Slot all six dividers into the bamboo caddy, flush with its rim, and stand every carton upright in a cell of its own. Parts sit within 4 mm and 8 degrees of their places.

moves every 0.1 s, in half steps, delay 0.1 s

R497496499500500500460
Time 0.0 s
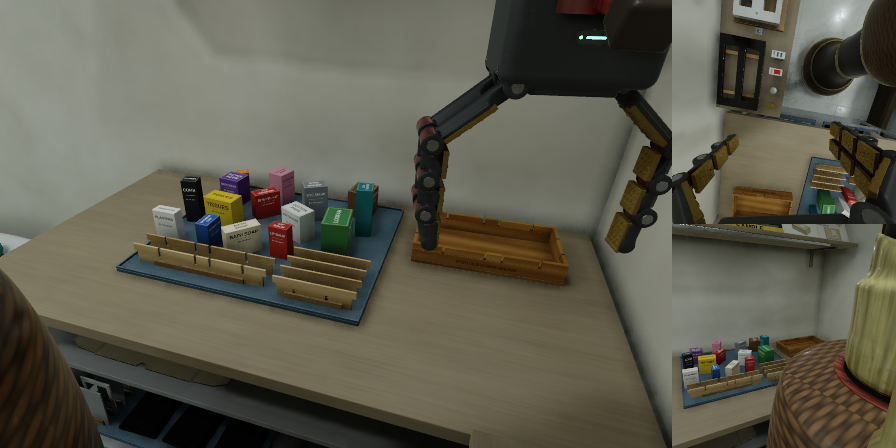C529 R537546321501600500400500509132e468402297

R486496503500500500460
R468496511500502500460
R436496524
R401496540500504500460
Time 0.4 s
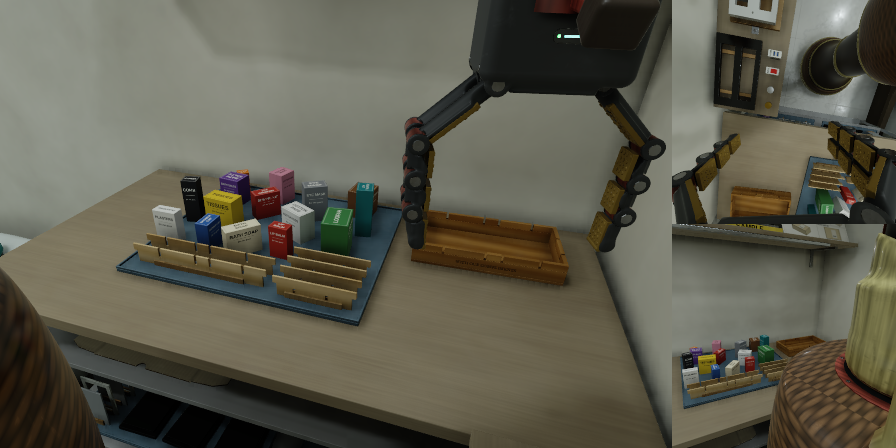C529 R531546324500600500400500510121e464400298

R379496549500506500460
R372496552500506500460
R374496551501506502460
R376498550501506502460
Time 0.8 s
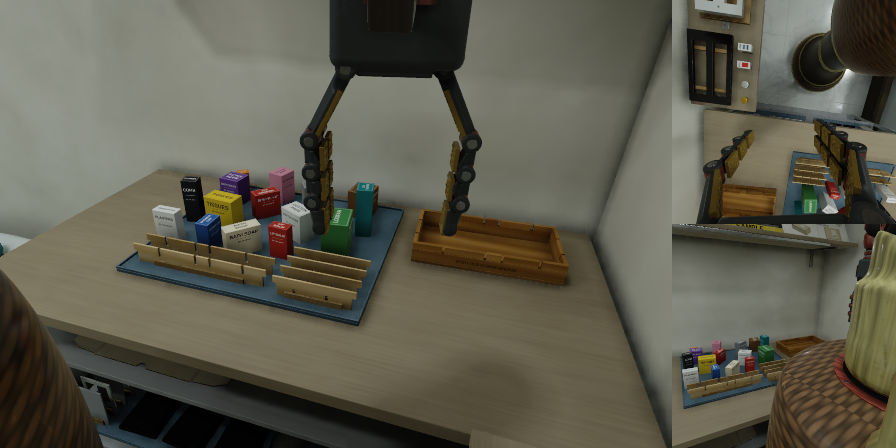C529 R502546337501600499401502515081e449396300

R376498552503506501460
R374498553503504503460
R372496554501504504460
R372496552501506504460
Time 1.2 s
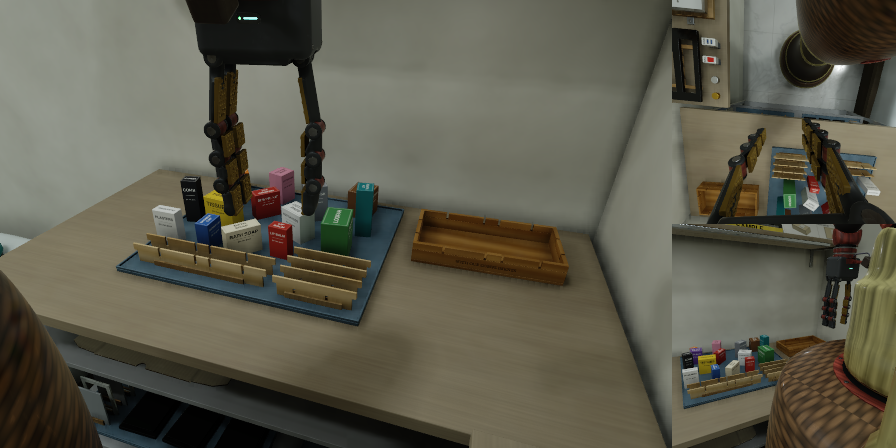C529 R479546347502600499402502518049e437393301

R372496554501506502468
R372498554501506504500
R375496555503506503500
R374498553503506503500
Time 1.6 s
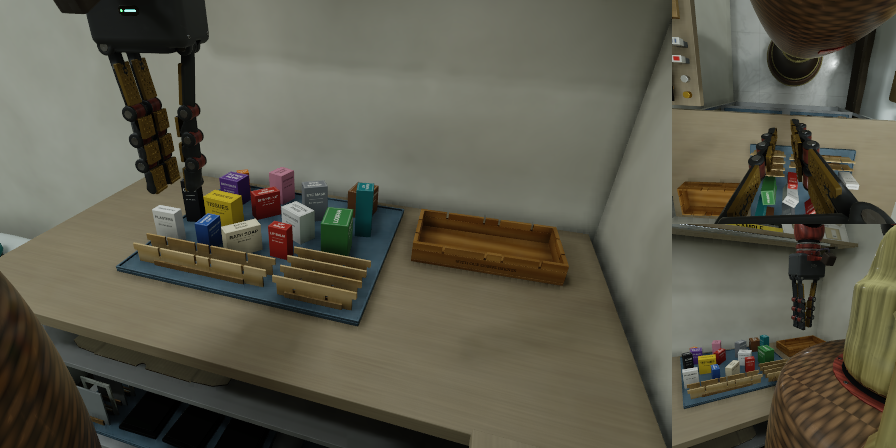C529 R453546358502600499403502522017e427392303

R374498553501506504500
R374498553501506504500
R375496555501506504500
R377496554501506504500
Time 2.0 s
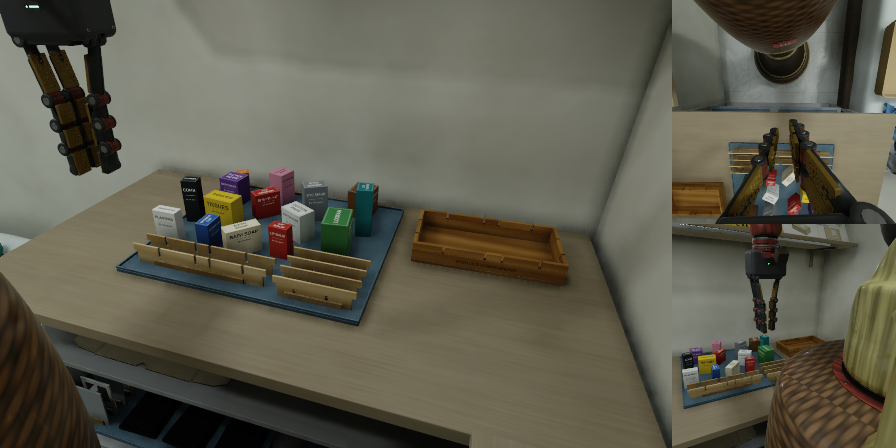C529 R423546371502600499404502527017e419393308

R388498548
R405498543501504504500
R432496529
R463496517
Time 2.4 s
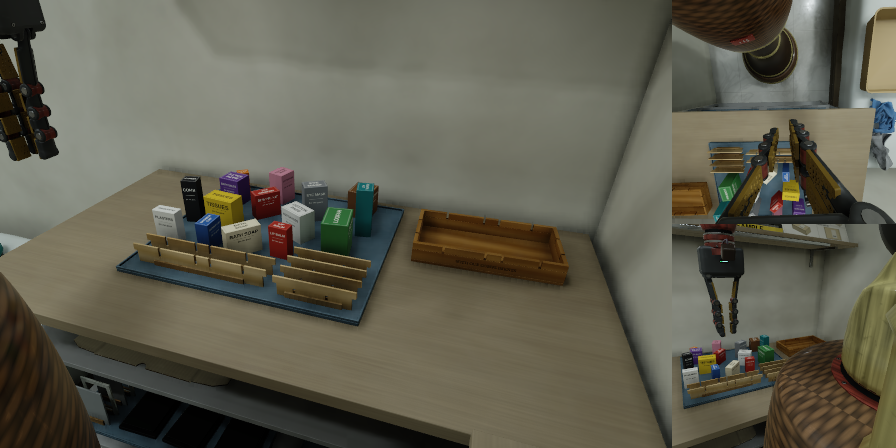C529 R405546379502600499404502529017e412395315

R489496504
R500496500
hold
hold
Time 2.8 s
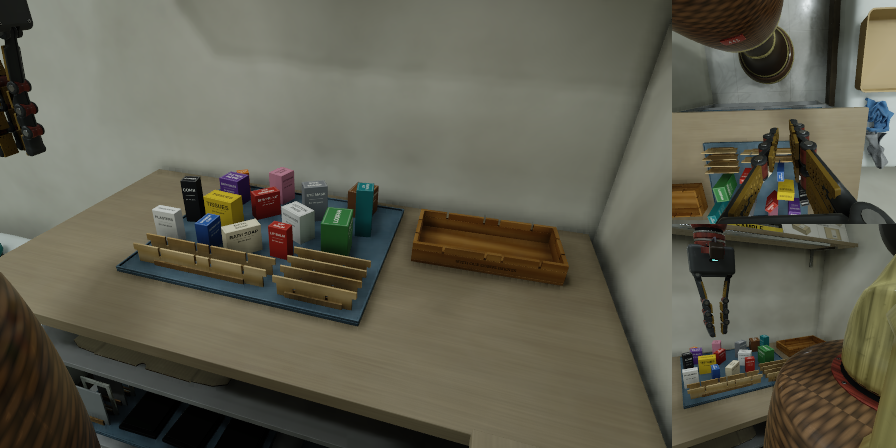C529 R404546379501600500404501529017e412395315

hold
hold
hold
R505496496
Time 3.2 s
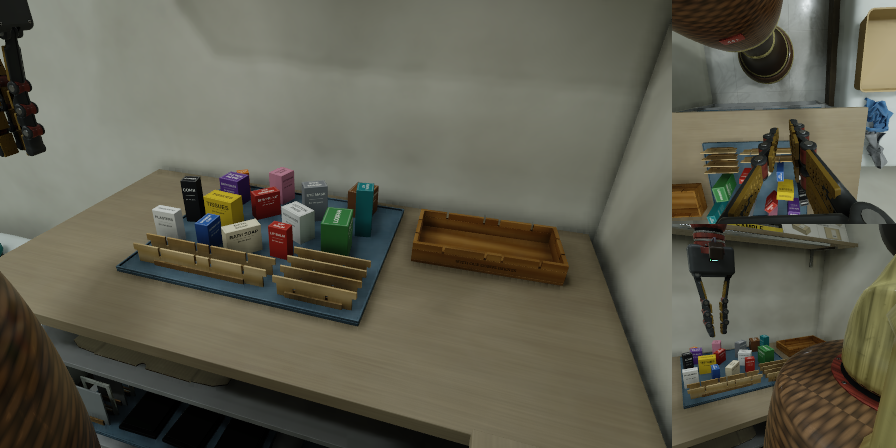C529 R404546380500600500404501529017e412395315

R505494496
hold
hold
R501498497
B501499500
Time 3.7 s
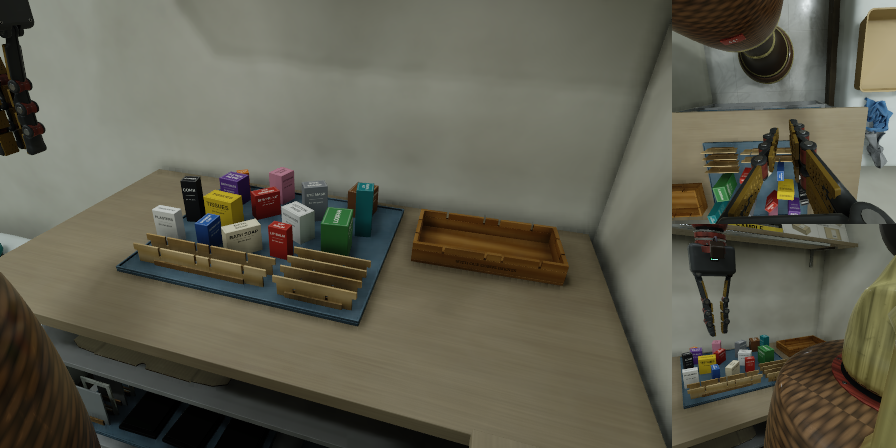C529 R404546379500600500404500529017e412395315

B505494500
B511485500
B519475500
R511498501501502502500 B527466500
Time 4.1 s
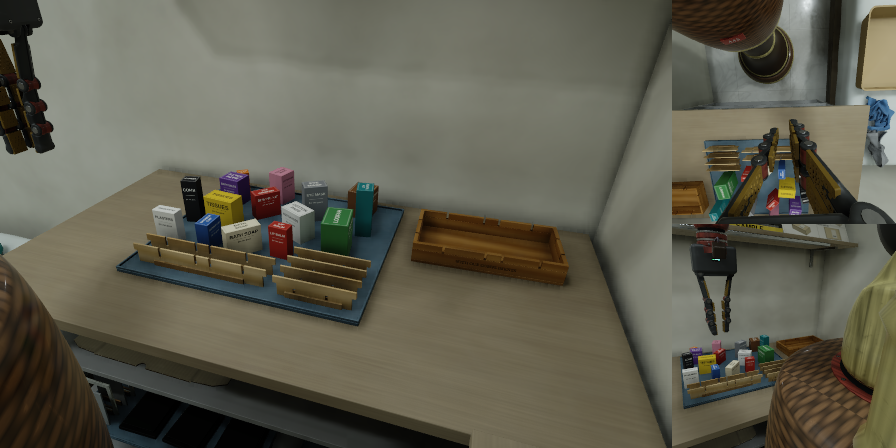C529 R412546384501600500404501529017e418395319

R509498501 B533459500
B536454500
B538451500
B538451500
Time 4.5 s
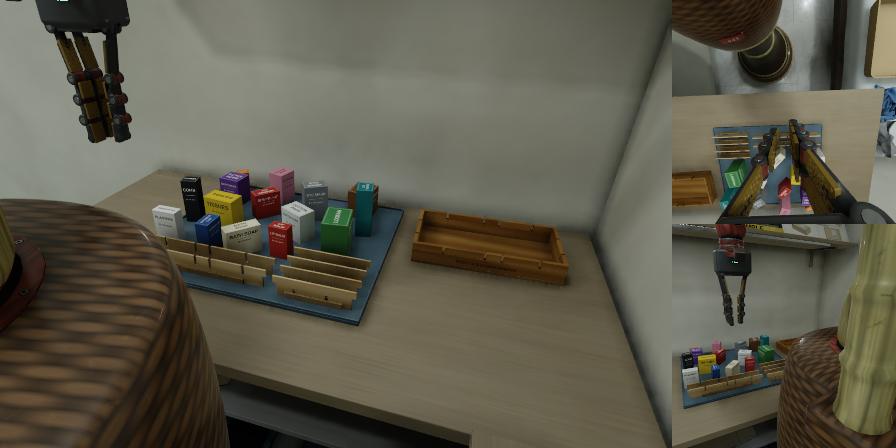C529 R431546396500600500405500530017e438395332

B537453500
B533458500
B528464500
B521472500
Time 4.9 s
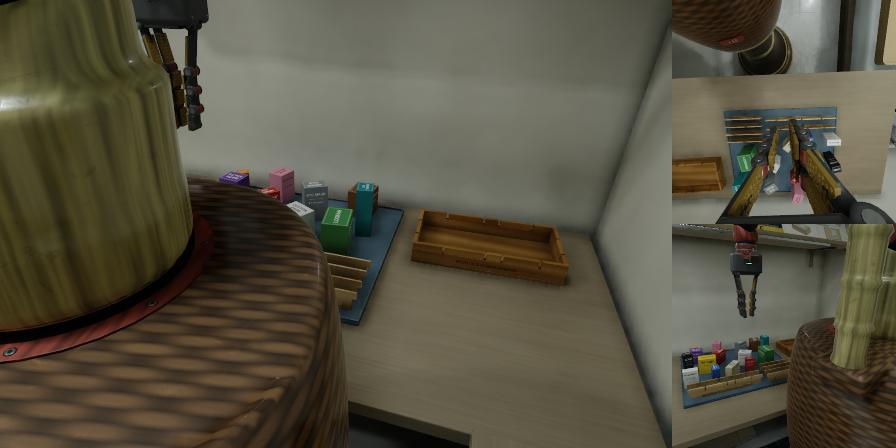C529 R450546409500600500405500530017e457395343

B514482500
hold
hold
hold
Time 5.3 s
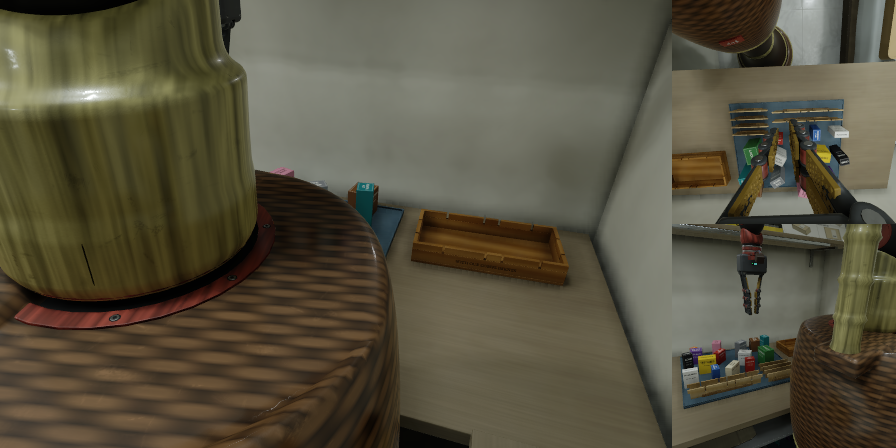C529 R454546411500600500405500530017e462394346

hold
hold
hold
hold
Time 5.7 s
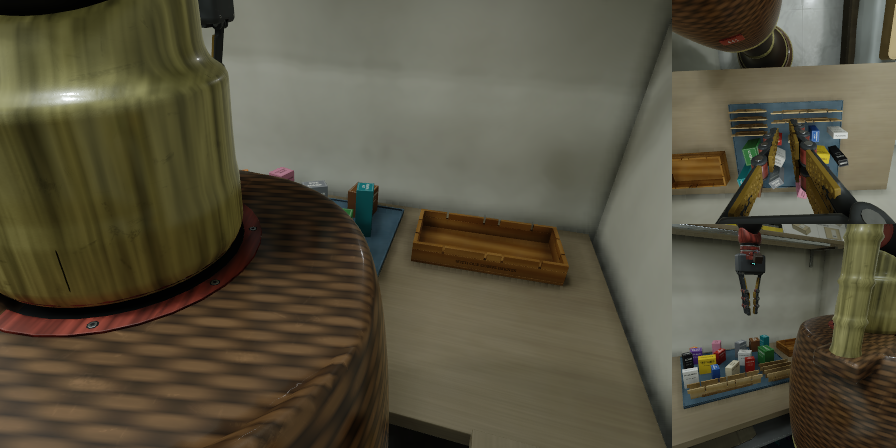C529 R454546412500600500405500530017e462395347

hold
hold
hold
hold
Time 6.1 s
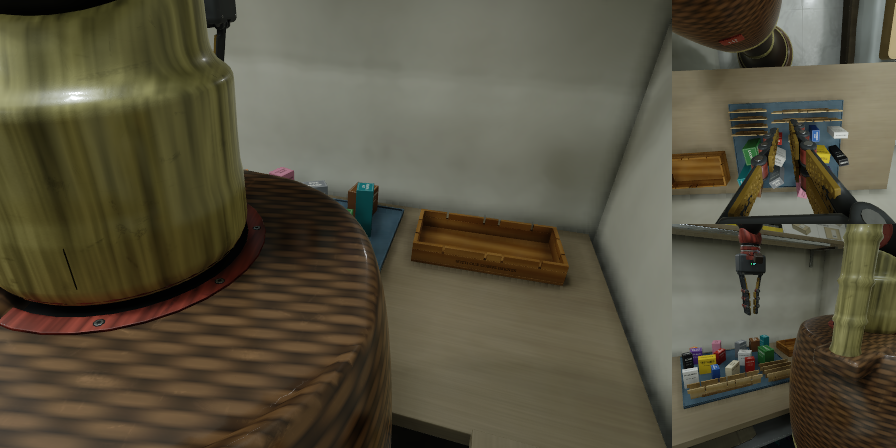C529 R454546411500600500405500530017e462395347

hold
R504496499e500508500
Re500512494
Re501514491
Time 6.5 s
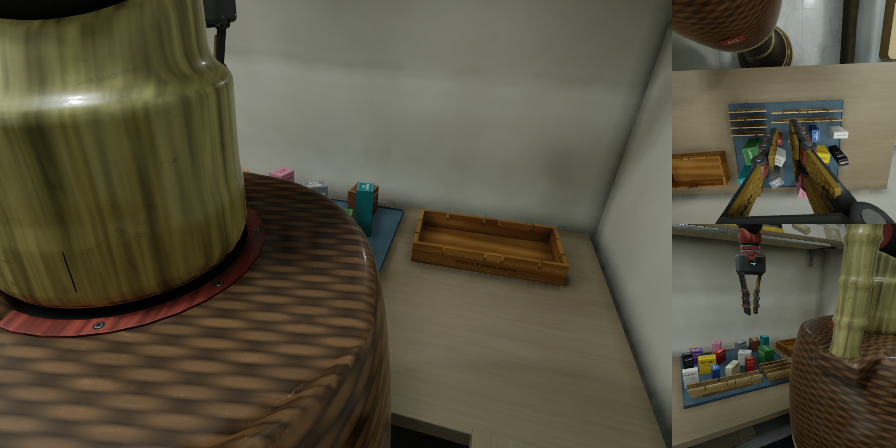C529 R454546412500600500405500530017e462396345

Re501514491
Re501516491
Re502518489
Re502520487
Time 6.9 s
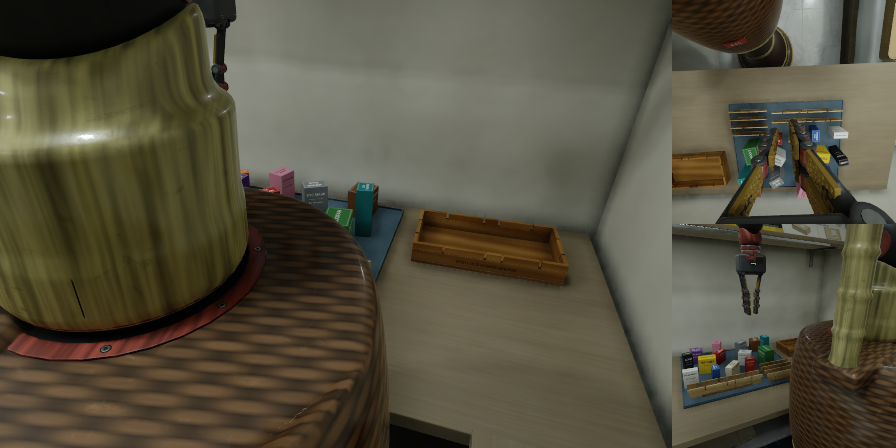C529 R454546411500600500405500530017e462398342

Re503524484
Re502526482
Re502526482
Re501526485
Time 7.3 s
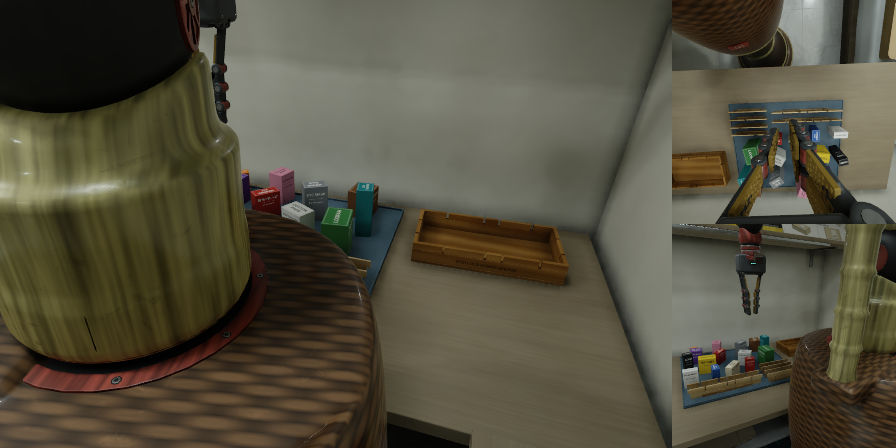C529 R454546411500600500405500530017e463403337

Re501526485
R502496499e501526485
Re502526487
Re502526487
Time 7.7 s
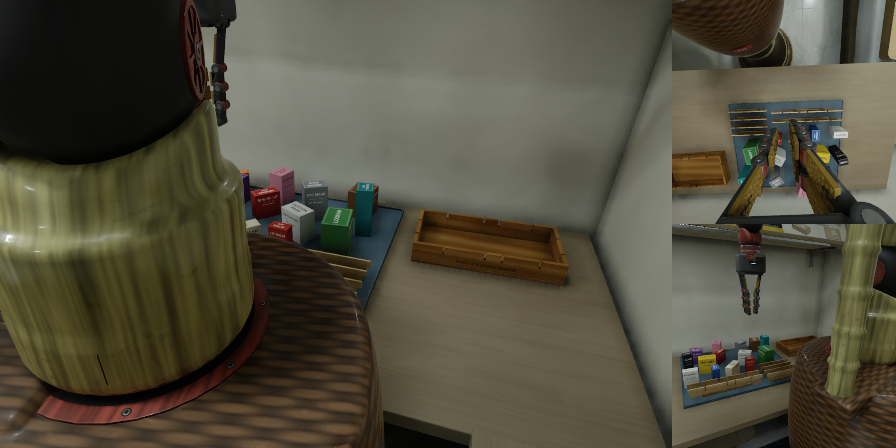C529 R454545412500600500405500530017e463408332

Re502526487
Re502526487
Re502526489
Re502526489
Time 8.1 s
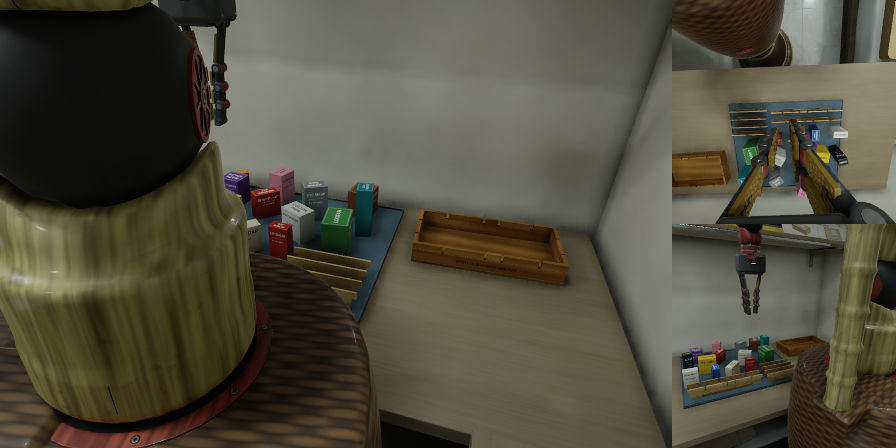C529 R454546411500600500405500530017e464413328

Re502526489
Re502526489
Re501526491
Re501524491
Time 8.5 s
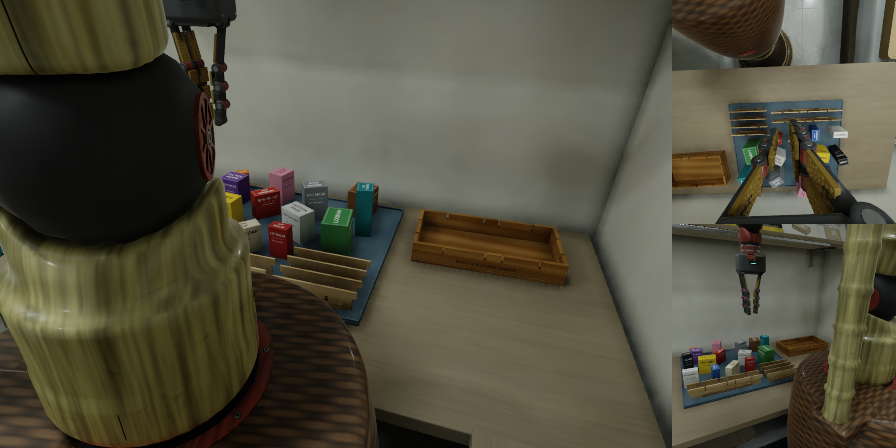C529 R454545411500600500405500530017e464419325

Re502524493
Re502524493
Re502524493
Re502524493
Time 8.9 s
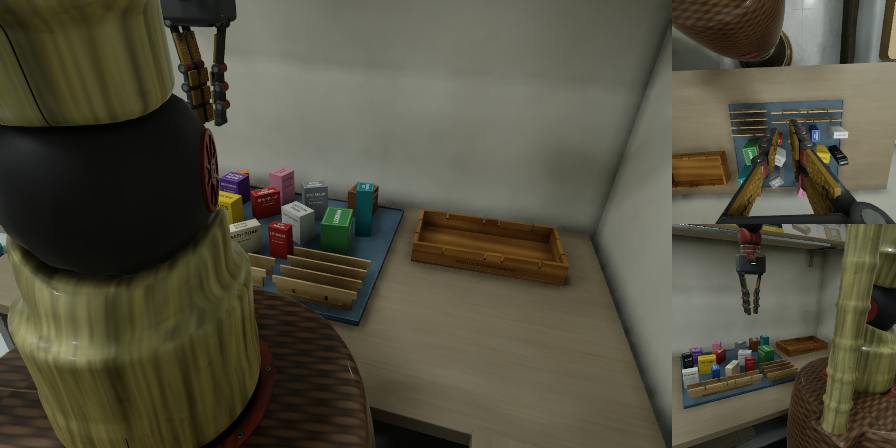C529 R454546411500600500405500530017e465424322

Re502524493
Re501524496
Re501522496
Re501522496
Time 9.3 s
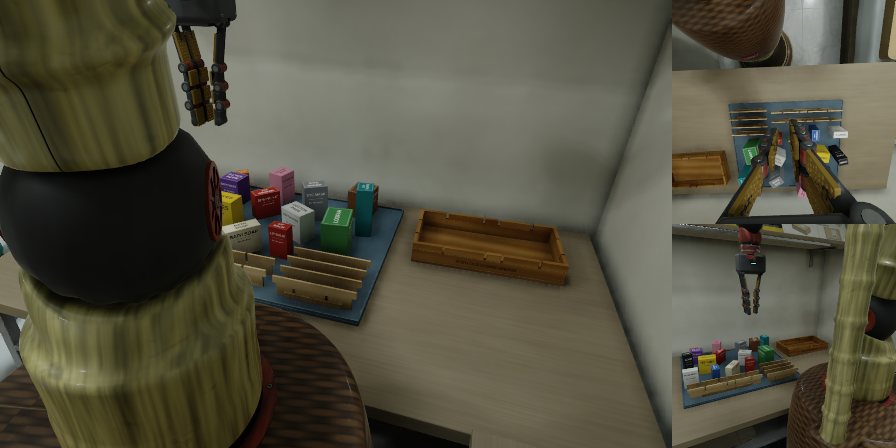C529 R454545411500600500405500530017e465428319

Re501522496
Re501522496
R502498499e501522496
Re501522497
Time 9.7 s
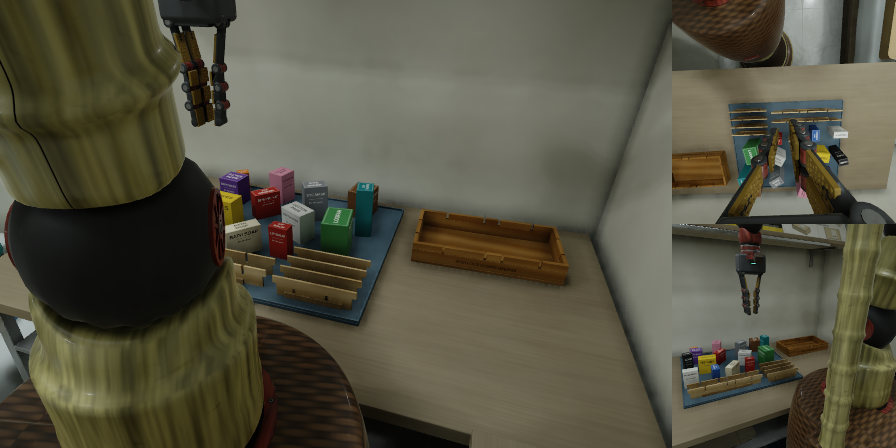C529 R454546411500600500405500530017e465433317

Re501522497
Re501522496
Re501522496
Re501522497
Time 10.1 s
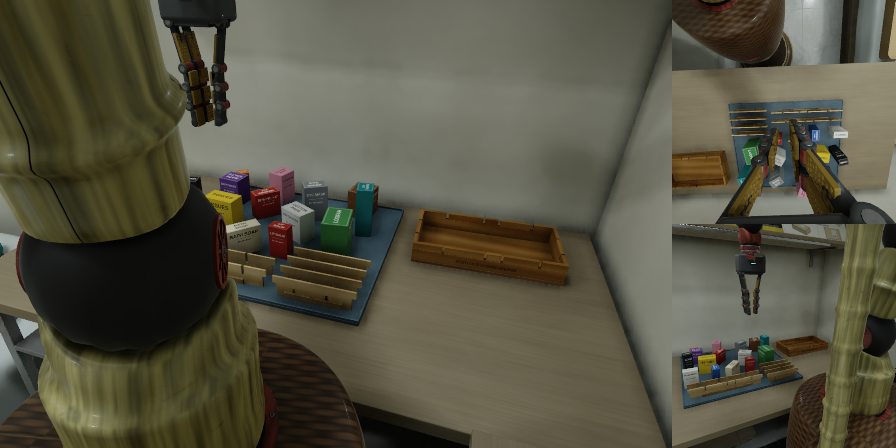C529 R454546411500600500405500530017e465437315

Re501522497
Re501522497
Re501522497
Re501522497
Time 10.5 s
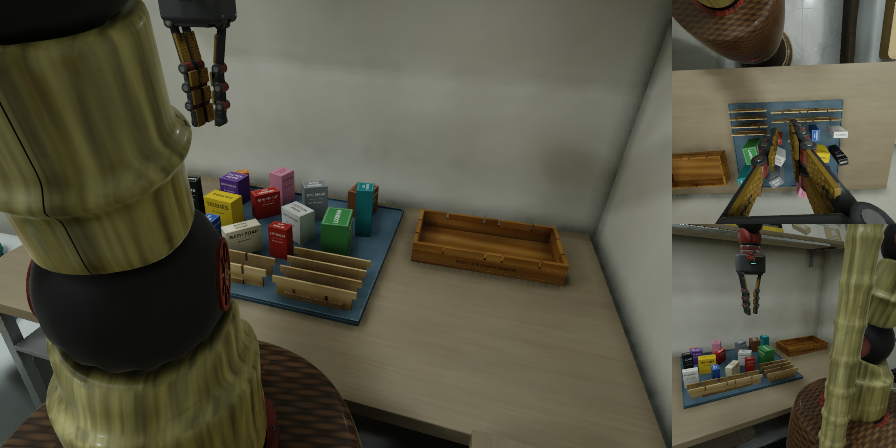C529 R454546411500600500405500530017e466442313

Re501522497
Re501522497
Re500522500
Re500520500
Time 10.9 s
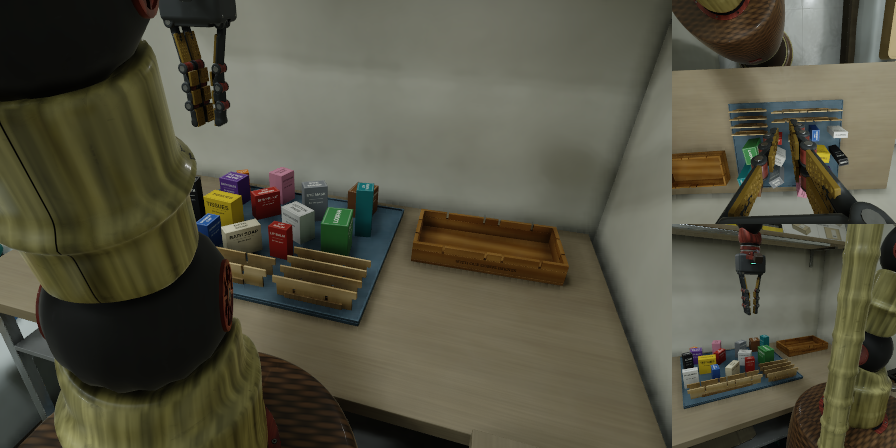C529 R454546411500600500405500530017e466447312

Re500518500
Re500518500
Re500518500
Re500518500
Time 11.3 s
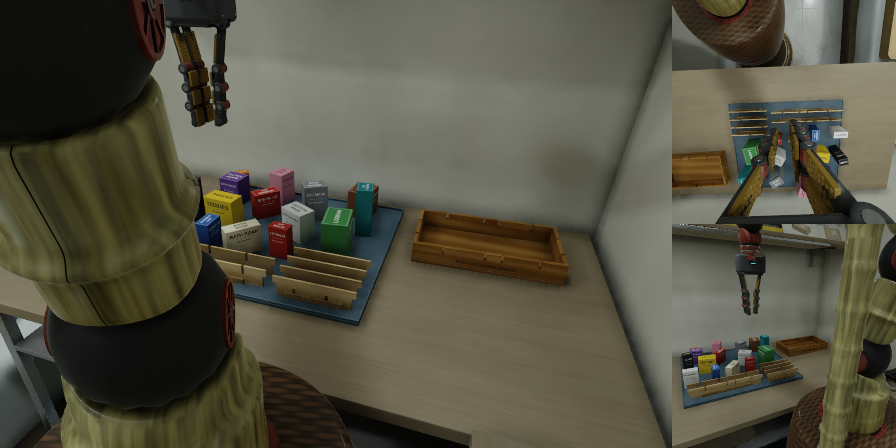C529 R454546411500600500405500530017e466450311

Re500518500
Re501518502
Re501512502
hold
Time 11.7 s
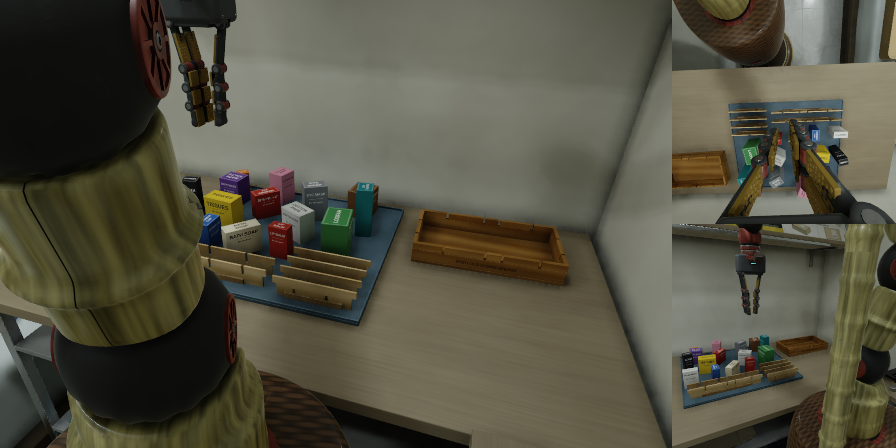C529 R454546411500600500405500530017e466454310

hold
hold
hold
R502514499
R502532499
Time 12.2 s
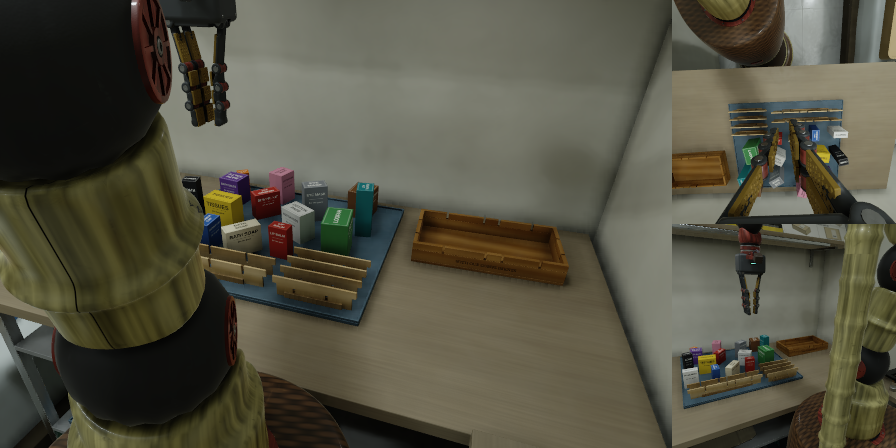C529 R454547412500600500405500530017e466454311

R502554499
R501568497
R503578495
R503578497
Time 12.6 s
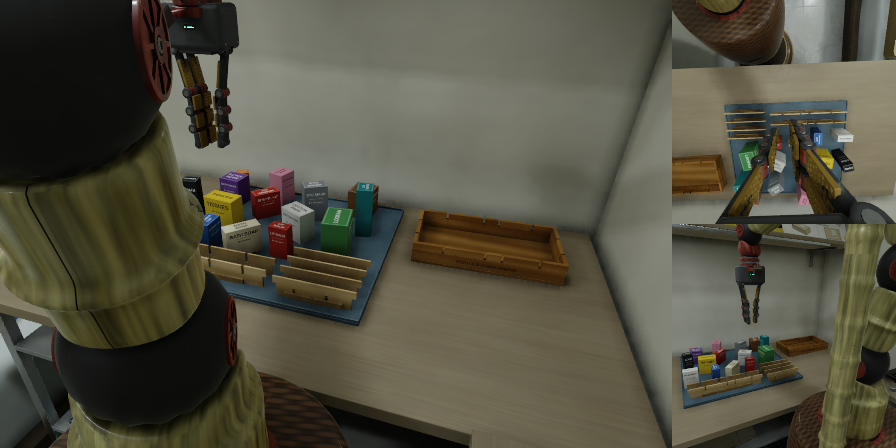C529 R454558412500600500405500530017e465455315

R503578497
R501576497
R501568497
R501556496
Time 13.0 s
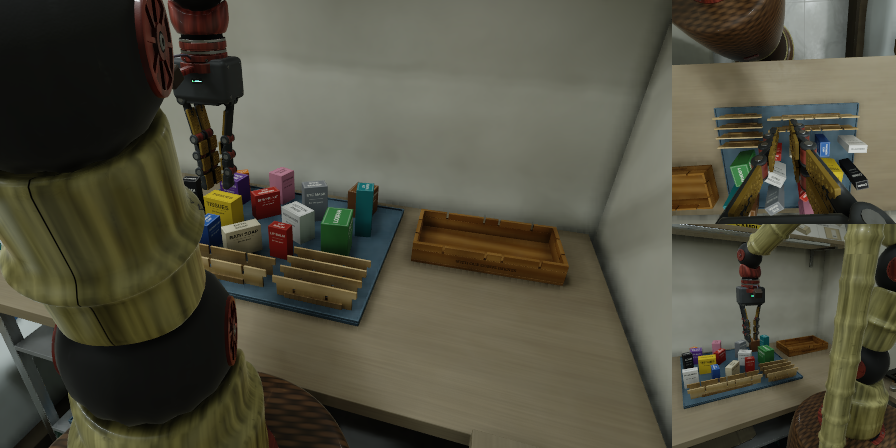C529 R454575412500600500405500530017e465457322

R503536495
R503518497
R502506499
R501500497
